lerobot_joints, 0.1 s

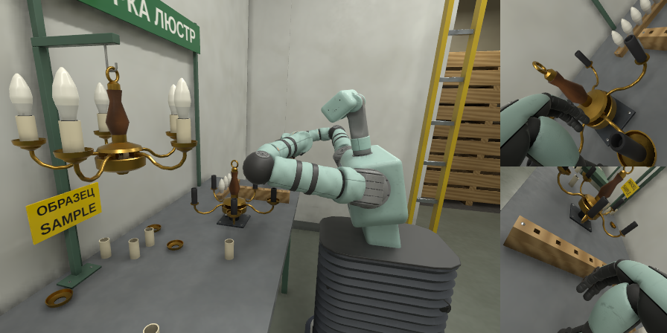R joints 75 110 -72 97 161 -70 -50, 462 -440 120, 0 0 -100, 50 87 0, 46, tips 13 10 105, 20 68 105, 5 68 106. L joints 106 45 -58 133 120 -133 149, 407 20 199, 3 -1 -100, -99 12 -3, 54, tips 13 -6 104, 20 -73 106, 6 -72 105. Torso joints 154. Base. Camera 246 972 498, 25 -94 -24, -96 -26 2
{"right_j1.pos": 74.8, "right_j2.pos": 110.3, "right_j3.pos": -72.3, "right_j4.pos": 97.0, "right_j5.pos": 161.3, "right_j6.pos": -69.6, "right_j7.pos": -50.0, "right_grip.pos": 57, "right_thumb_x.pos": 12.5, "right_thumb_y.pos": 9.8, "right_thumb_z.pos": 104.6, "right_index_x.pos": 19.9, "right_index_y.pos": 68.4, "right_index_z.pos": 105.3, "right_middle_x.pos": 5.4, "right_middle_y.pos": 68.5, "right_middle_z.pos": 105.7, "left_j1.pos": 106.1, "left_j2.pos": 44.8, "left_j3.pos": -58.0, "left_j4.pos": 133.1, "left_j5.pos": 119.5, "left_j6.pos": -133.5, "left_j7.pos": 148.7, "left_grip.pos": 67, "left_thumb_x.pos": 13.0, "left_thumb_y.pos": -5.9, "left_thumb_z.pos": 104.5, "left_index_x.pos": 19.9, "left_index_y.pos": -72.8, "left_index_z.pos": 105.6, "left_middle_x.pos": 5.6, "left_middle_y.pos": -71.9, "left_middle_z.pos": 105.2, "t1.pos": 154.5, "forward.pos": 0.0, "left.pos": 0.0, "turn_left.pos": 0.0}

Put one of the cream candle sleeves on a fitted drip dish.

{"right_j1.pos": 74.8, "right_j2.pos": 110.3, "right_j3.pos": -72.3, "right_j4.pos": 97.1, "right_j5.pos": 161.2, "right_j6.pos": -69.5, "right_j7.pos": -50.0, "right_grip.pos": 57, "right_thumb_x.pos": 12.2, "right_thumb_y.pos": 9.0, "right_thumb_z.pos": 104.6, "right_index_x.pos": 19.7, "right_index_y.pos": 68.4, "right_index_z.pos": 105.3, "right_middle_x.pos": 5.4, "right_middle_y.pos": 68.5, "right_middle_z.pos": 105.7, "left_j1.pos": 102.1, "left_j2.pos": 54.1, "left_j3.pos": -51.4, "left_j4.pos": 135.5, "left_j5.pos": 122.3, "left_j6.pos": -132.7, "left_j7.pos": 141.2, "left_grip.pos": 59, "left_thumb_x.pos": 13.0, "left_thumb_y.pos": -10.1, "left_thumb_z.pos": 104.5, "left_index_x.pos": 19.9, "left_index_y.pos": -69.7, "left_index_z.pos": 105.7, "left_middle_x.pos": 5.6, "left_middle_y.pos": -68.1, "left_middle_z.pos": 105.2, "t1.pos": 154.7, "forward.pos": 0.1, "left.pos": -0.1, "turn_left.pos": 0.0}
